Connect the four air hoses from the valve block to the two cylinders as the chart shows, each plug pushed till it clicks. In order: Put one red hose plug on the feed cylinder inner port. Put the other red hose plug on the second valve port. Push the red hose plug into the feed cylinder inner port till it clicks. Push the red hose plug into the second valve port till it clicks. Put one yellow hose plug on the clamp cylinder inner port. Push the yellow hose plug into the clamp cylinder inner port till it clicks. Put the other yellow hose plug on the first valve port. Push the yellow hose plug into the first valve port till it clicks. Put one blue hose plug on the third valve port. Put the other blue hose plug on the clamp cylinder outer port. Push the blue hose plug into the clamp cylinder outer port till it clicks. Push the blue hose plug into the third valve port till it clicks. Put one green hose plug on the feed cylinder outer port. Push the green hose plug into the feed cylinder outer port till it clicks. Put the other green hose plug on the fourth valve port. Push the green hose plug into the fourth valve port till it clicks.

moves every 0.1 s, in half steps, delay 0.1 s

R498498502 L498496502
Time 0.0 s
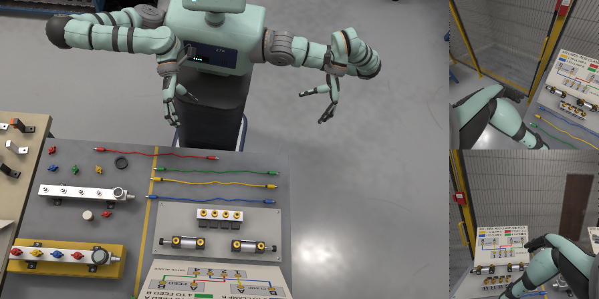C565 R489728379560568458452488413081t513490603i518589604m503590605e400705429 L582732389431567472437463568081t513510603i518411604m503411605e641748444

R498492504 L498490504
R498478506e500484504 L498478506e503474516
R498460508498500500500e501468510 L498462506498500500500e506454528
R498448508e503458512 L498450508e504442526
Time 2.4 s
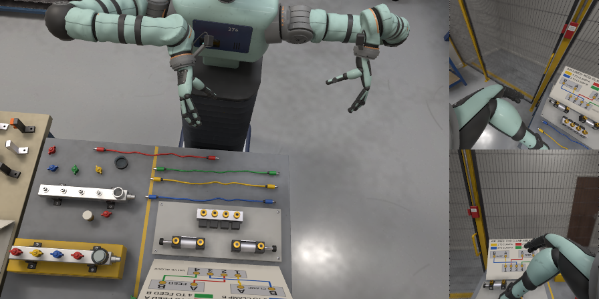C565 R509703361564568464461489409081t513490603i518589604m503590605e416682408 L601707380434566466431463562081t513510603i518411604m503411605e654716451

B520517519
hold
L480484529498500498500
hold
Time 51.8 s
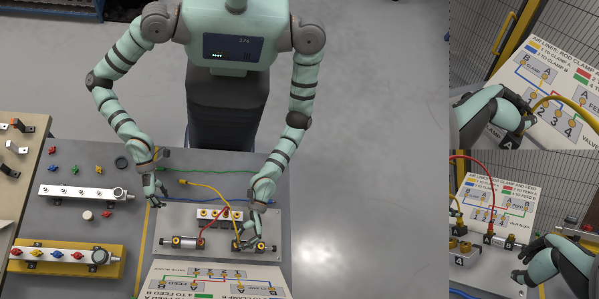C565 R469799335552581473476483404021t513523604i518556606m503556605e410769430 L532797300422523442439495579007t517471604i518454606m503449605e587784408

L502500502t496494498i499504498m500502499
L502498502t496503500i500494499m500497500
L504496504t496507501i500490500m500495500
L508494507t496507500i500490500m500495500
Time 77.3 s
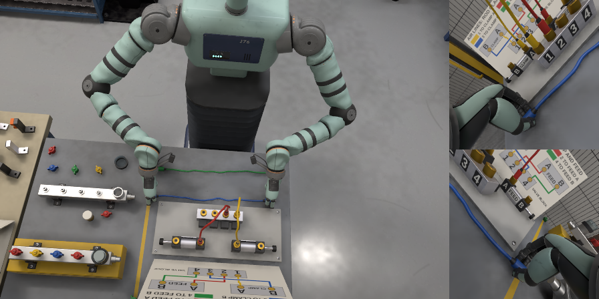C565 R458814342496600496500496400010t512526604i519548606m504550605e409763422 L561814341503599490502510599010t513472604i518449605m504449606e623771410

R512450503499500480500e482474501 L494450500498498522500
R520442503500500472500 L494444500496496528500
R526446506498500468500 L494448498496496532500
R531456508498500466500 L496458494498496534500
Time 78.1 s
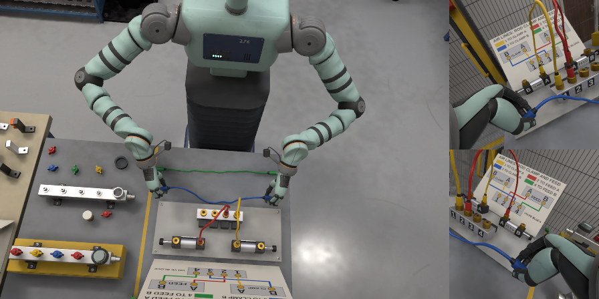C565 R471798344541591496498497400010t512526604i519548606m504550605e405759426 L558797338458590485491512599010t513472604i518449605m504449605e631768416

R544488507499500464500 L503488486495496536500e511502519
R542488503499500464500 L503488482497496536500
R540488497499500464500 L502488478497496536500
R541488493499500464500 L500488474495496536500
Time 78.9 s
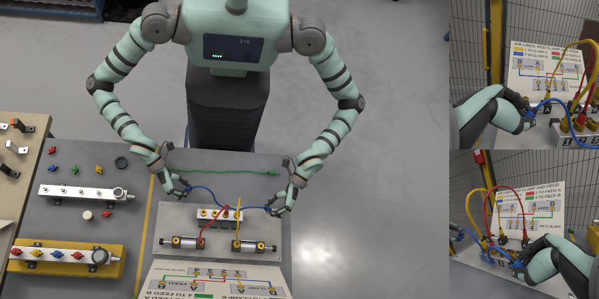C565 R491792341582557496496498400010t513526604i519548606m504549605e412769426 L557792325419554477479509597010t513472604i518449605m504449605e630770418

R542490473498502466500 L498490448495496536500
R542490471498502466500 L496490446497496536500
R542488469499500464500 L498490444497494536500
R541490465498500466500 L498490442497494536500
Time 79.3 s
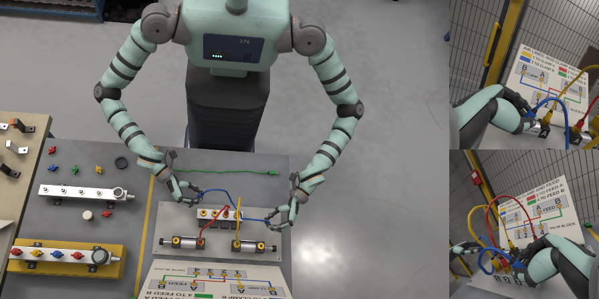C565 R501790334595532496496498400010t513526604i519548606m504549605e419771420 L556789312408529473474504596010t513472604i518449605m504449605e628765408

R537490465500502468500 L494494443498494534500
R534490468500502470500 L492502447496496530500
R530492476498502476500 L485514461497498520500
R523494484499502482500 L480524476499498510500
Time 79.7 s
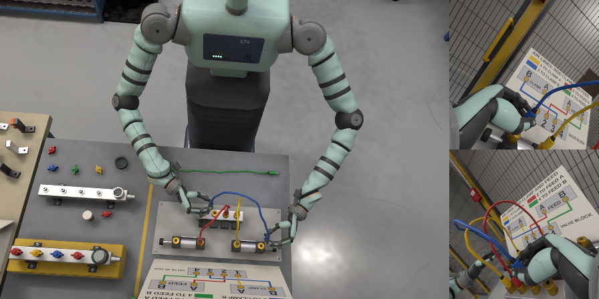C565 R509788327599511495495499400010t513526604i519548606m504549605e436781418 L555790300405507471471501596010t513472604i518449605m504449605e619758395

R515494491499500488500 L483520491500498504500
hold
L496498504
R500496504500502500500
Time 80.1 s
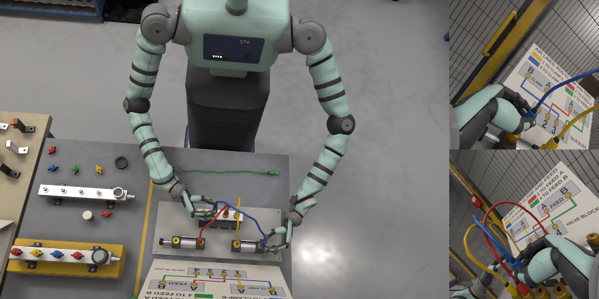C565 R511787325600505495495499400010t513526604i519548606m504549605e440783418 L552793299405505470470500595010t513472604i518449605m504449605e615760393

hold
R500498502
hold
hold
L498496502
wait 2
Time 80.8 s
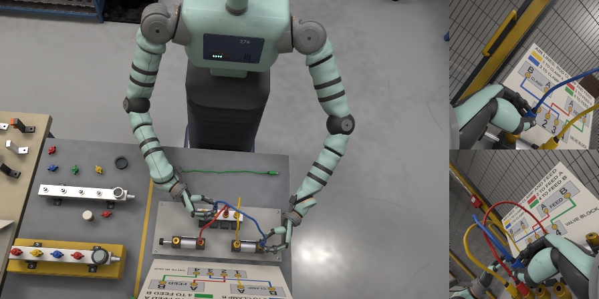C565 R511787325600505494494499400010t513526604i519548606m504549605e440783418 L552793299405506470470500595010t513472604i518449605m504449605e615760393

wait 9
L500498504498500496500
L502500506498500494500
L502504506498500496500t503479492
L502506504498500498500
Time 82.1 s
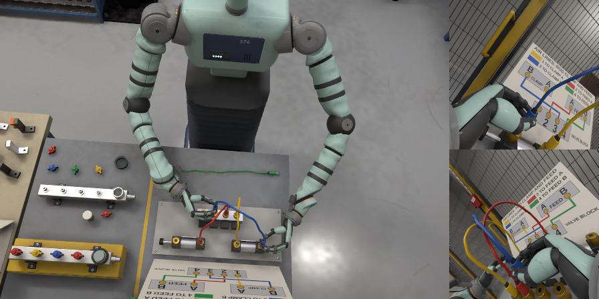C565 R511787325600505494494499400010t513526604i519548606m504549605e440783418 L552794299405508470470502595010t513472604i518449605m504450605e615760393

L500508502
L500508502
hold
L498500504
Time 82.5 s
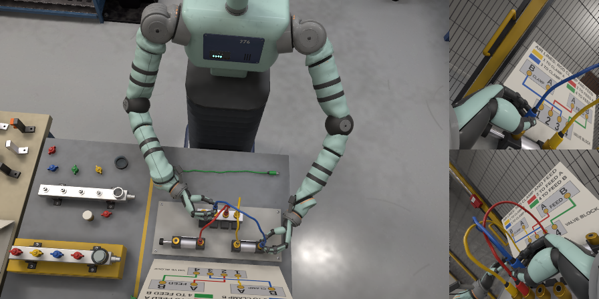C565 R511787325600505494494499400010t513526604i519548606m504549605e440783418 L553796299405508470470502595010t514472604i519449605m504450605e614761393

L498498504
hold
hold
L498500504
L498504504
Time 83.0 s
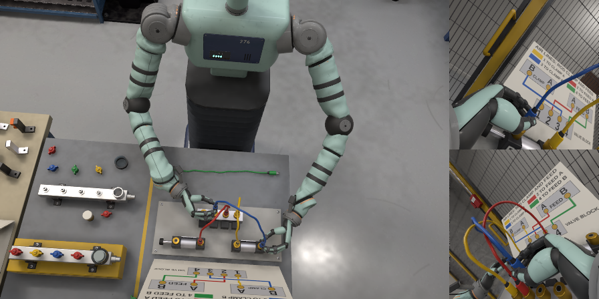C565 R511787325600505494494499400010t513526604i519548606m504549605e440783418 L553796299405508470470503595010t514472604i519449605m504449605e614761393

L498506504
L498508504500500498500
Lt500480492i498513495
hold
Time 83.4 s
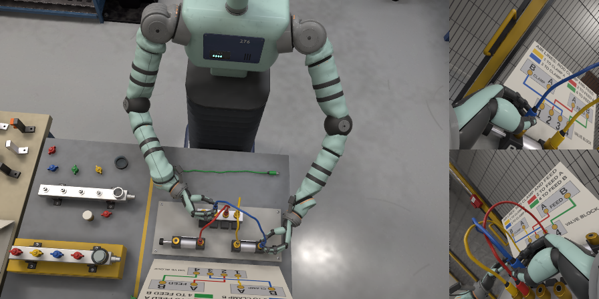C565 R511787325600505494494499400010t513526604i519548606m504549605e440783418 L553798299405508470470503595010t515471604i519449605m504449605e613761393

hold
hold
L498498504t500485494i500510496m500507497
L498496504t500495498i500504499m500502499
Lt500501500i500499500m500499500
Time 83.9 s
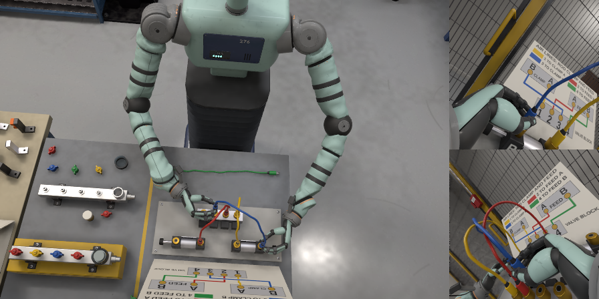C565 R511787325600505494494499400010t513526604i519548606m504549605e440783418 L553798299405509470470503595010t514471604i518448605m503449605e613761393

L498494504t500501500i500499500m500499500
L498488504503500492500t500502500i500498500m500498500
L496482504505500484500t500502500i500498500m500498500
L498478502505500480500t501503500i500497500m500497500
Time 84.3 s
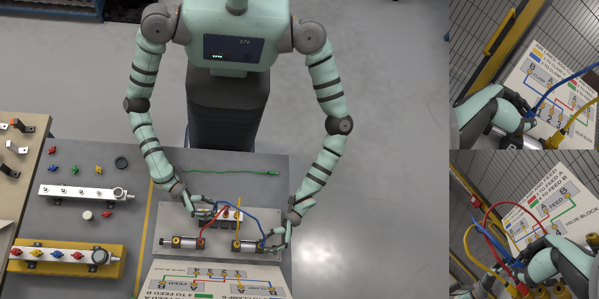C565 R511787325600505494494499400010t513526604i519548606m504549605e440783418 L552797299406513470470503595015t514474604i518446605m503447606e616760394

L498478502505500482500
L500484502503500488500t500502500i499500500
Lt499501500i500501500
Lt498501500i500501500
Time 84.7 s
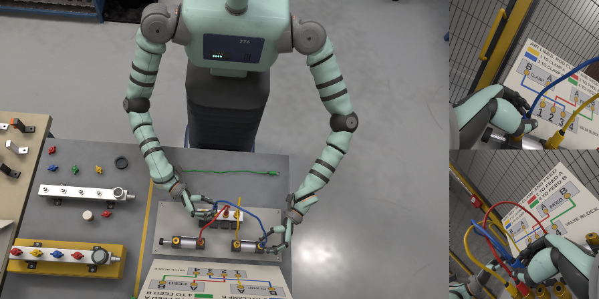C565 R511787325600505494494499400010t513526604i519548606m504549605e440783418 L552794299408525471470503595019t515476604i517444605m503444606e618760395

L498496504
L498496504
hold
Lt500495500i500505500m500506499
L500498502500500502500
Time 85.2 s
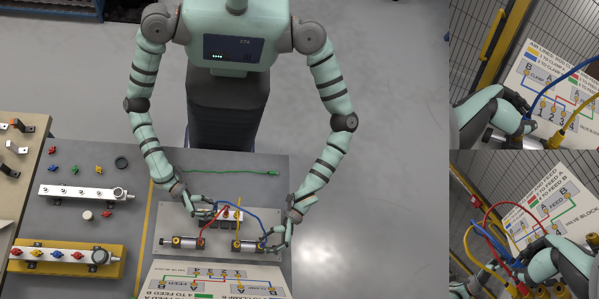C565 R511787325600505494494499400010t513526604i519548606m504549605e440783418 L552794299408524471470503595020t513477604i518445605m503444606e618760395

Li500505500m500506500
Lt500496500i500505500m500499500
Lt500501500i500505500m500499500
Li500505500
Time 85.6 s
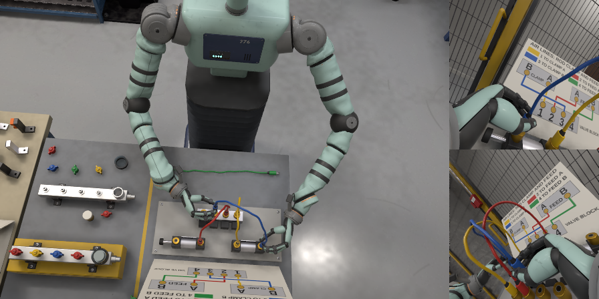C565 R511787325600505494494499400010t513526604i519548606m504549605e440783418 L552794299407524471470503595011t513473605i518451606m503447606e618760394

Lt500496499i500502499m500503499
Lt500488497i500505498m500505499
L498498504t501482494i499508496m500506498
L496500504t501483494i499510496m500506498
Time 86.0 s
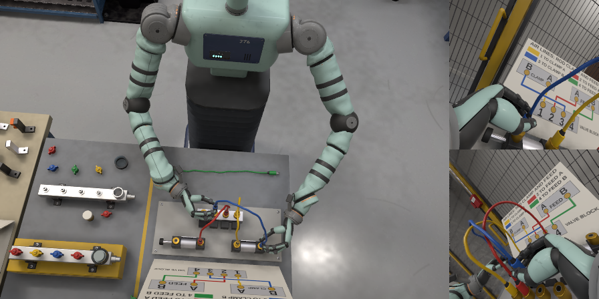C565 R511787325600505494494499400010t513526604i519548606m504549605e440783418 L552794299407524471470503595009t514472605i518453605m503448605e618760395

L498504502t501484494
L498508502
L498512502
L500516502
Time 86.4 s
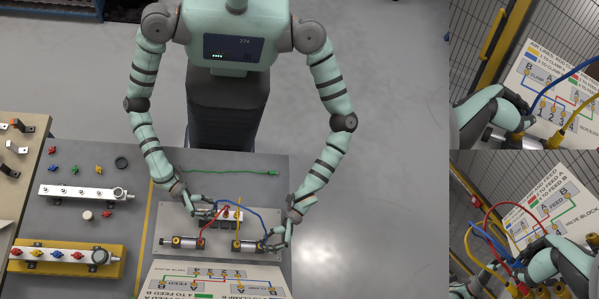C565 R511787325600505494494499400010t513526604i519548606m504549605e441783418 L552795299407523470470503595005t516469604i518453605m503449605e617760394

L500520502
L500522504
L500522504
hold
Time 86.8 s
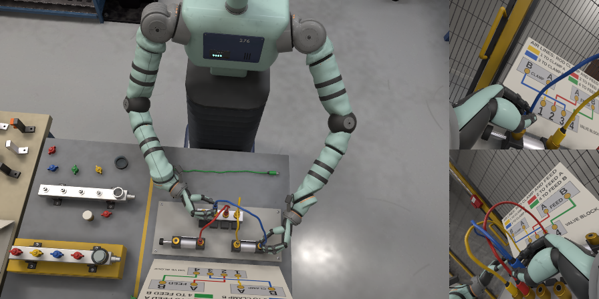C565 R511787326600505494494499400010t513526604i519548606m504549605e441783418 L552797299407523470470503595005t518468603i518453605m503448606e616760393

hold
hold
L502506504
L502500504t495492497i499507497m501504498
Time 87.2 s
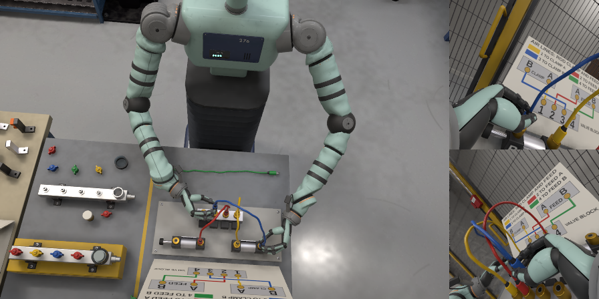C565 R511787325600505494494499400010t513526604i519548606m504549605e441783418 L552797299407523470470503595005t519468603i518453605m503448606e616760393

L502496504t495501500i499498499m500500499
L504494504t495508501i500492500m500496500
L508494505t495509501i500491500m500496500
L514494507t495510501i500492501m500496500
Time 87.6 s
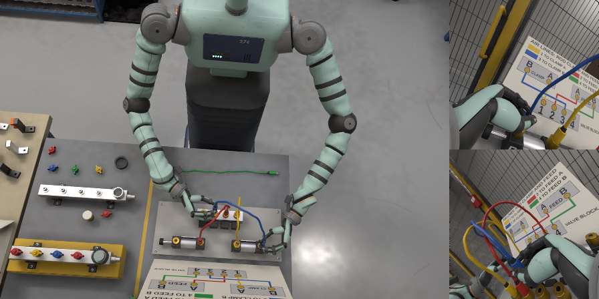C565 R511787325600505494494499400010t513526604i519548606m504549605e440783418 L552796299407524471470503595015t515474604i518447605m503445605e617760394

L523488512i500497500m500498500
L533482514t499502500
L543480515t500499500
L545482517
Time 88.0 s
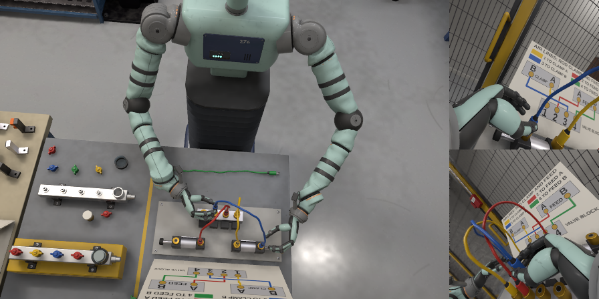C565 R511787325600505494494499400010t513526604i519548606m504549605e440783418 L560794301408524470470503595023t512479604i518444605m503443605e623757397

L527488512
hold
hold
hold
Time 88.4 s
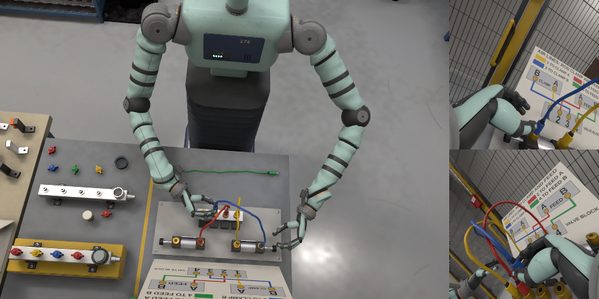C565 R511787325600505494494499400010t513526604i519548606m504549605e440783418 L563793302407524471470503595021t512478605i518444605m503443605e626755398

hold
R496496504 L497498518501500492500
R492496503 L494500534501502484500
R490498503500498500500 L489500545500504478500
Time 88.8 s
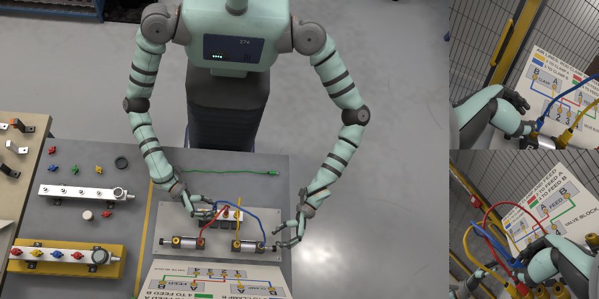C565 R510787325600505494494499400010t513526604i519548606m504549605e440783419 L562793306409529471471504596021t512478605i518444605m503443605e628758401

R490500503 L486502555500504472500
R494504504 L486502561500504470500
R498508504 L487502563500504468500
R500510502502500500500 L485504563500502466500e499532544
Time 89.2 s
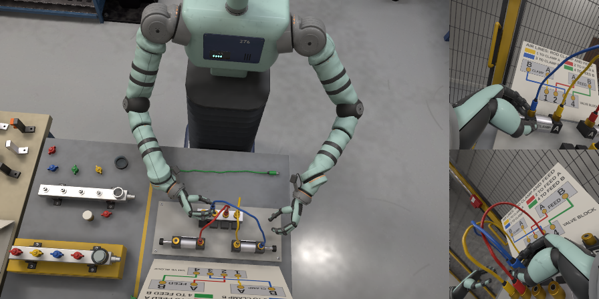C565 R509789326600505495495499400010t513526604i519548606m504549605e441784419 L560795318417550474475509596021t512478605i518444605m503443605e628771416

R502510502 L485506563500502466500e501522536
R504510502 L485504563502504468500e502516530
R506508500 L484504561502504468500
R506506500 L484504557500504470500
